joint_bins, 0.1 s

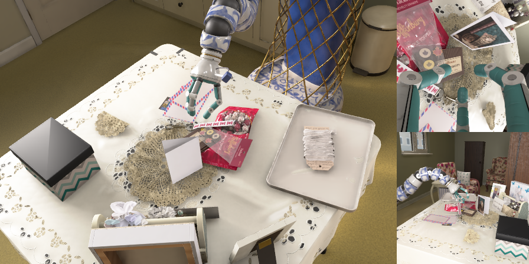R joints -34 26 -4 15 -13 -31 69, 899 382 118, 64 32 -70, 70 -61 36, 41, tips 0 -29 147, 24 14 146, -25 14 146. Torso joints 240. Camera 1304 1035 870, -35 -58 -74, -79 60 -9

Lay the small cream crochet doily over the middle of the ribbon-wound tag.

130 128 130 127 129 129 128 75 128 128 128 128 128 128 128 128 128 128
